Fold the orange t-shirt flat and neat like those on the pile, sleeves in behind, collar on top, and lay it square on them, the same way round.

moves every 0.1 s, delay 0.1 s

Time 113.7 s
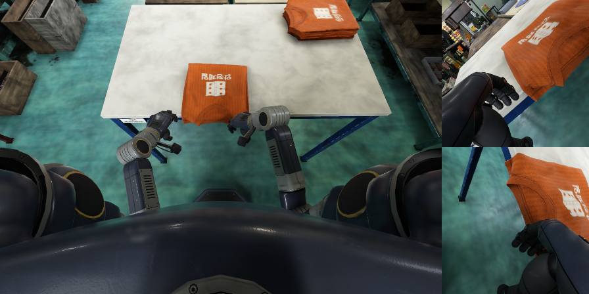C569 R523662324510599491428514569060t515509624i521584625m504585625r487585622l472587609e558630243 L454654327504597525485526405059t515490624i521416625m504416625r487415622l472413609e468622217 E500569

L500499499
R500499499e502505502 Le500506501
Re503510505 Le499511502
Re505514507 Le499515503
Re506516509 L500498499e498517503
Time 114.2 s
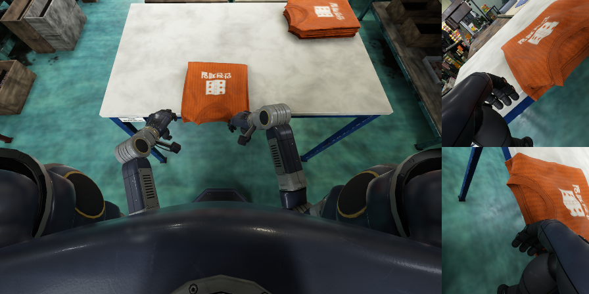C569 R523660324510599491429514569060t515509624i521584625m504585625r487585622l472587609e558630244 L454652327504597525485526405059t515490624i521416625m504416625r487415622l472413609e468623217 E500569

Re507518510 Le497520504
Re508519512 Le497522506
Re508519513 Le496523507
Re509519514 Le495524508
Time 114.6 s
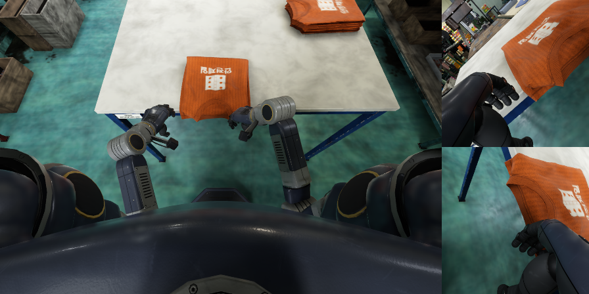C569 R523651324510599491428514569060t515509624i521584625m504585625r487585622l472587609e561629248 L454643327504597526485526405059t515490624i521416625m504416625r487415622l472413609e467622219 E500569

Re509518515 L500499500e494524509
Re508516514 Le494522509
Re507513513 Le495519508
R500500499e506511511 L500500499e496516507
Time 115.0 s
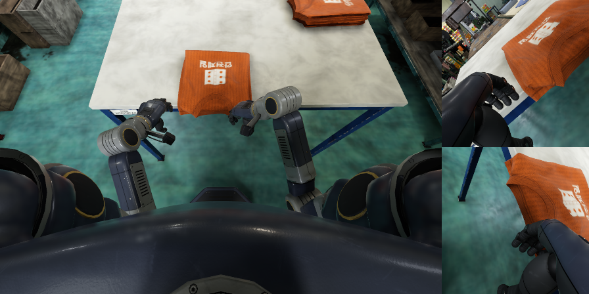C569 R523643324510599491428514569060t515509624i521584625m504585625r487585622l472587609e565629254 L454635327504597526485526405059t515490624i521416625m504416625r487415622l472413609e465624222 E500569

Re504508508 Le496512505
L500500499
hold
hold
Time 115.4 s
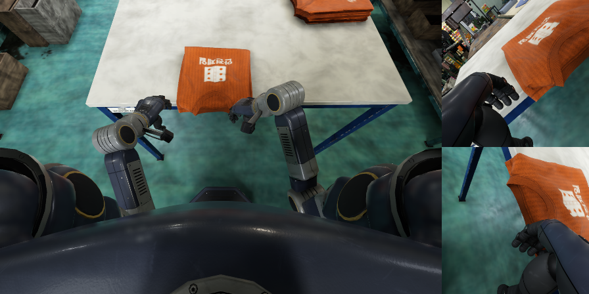C569 R523639324510599491428514568060t515509624i521584625m504585625r487585622l472587609e566629257 L454632327504597526485526405059t515490624i521416625m504416625r487415622l472413609e463626224 E500569

hold
R501501499501500501500 L501501499502499500500t500501500m500499500
R502501499503500503500i500501500 L501502499503498500500i500499500r500499500l500499500
R503500498504500504500 L502502499504498500500
R503500498505500504500t500499500m500501500r500501500l500501500 L502503499505498500500t500501500m500499500
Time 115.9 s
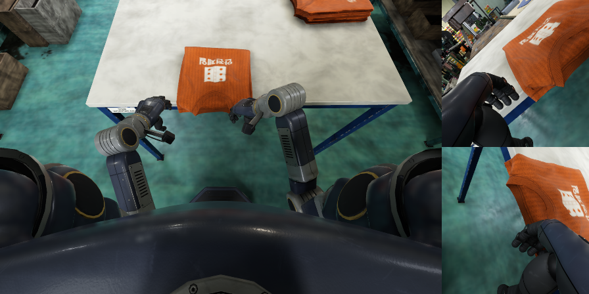C569 R523640324508599492428511569060t515509624i521584625m504585625r487585622l472587609e565630254 L454633327504596528486528405060t515491624i521416625m504416625r487415622l472413609e465625222 E500569

R503501499505500505500 L503504498506497500500
R504501499506500506500i500501500l501500500 L503504498507496501500t500502500i500499500m500499500r501499500l501499500
R505501499508501507500t500499500l500501500 L504504498508495501500e506490478
R505501499508501508500t500498500i500502500m500501500r500501500l501500500 L504504498508495500500t500502500i500498500m500498500r500498500e501490478
